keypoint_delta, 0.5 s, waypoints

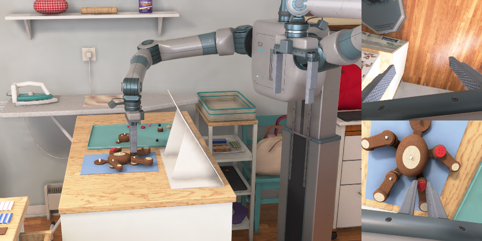R -197 690 1911, -1 100 0, -23 0 97, 21. L 321 338 1390, 0 100 0, 48 0 -87, 128. Base. Camera 736, 0 29 96, 100 1 0

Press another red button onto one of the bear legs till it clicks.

R500496501496500520506500479 L498500500501499500501500500 B500500500
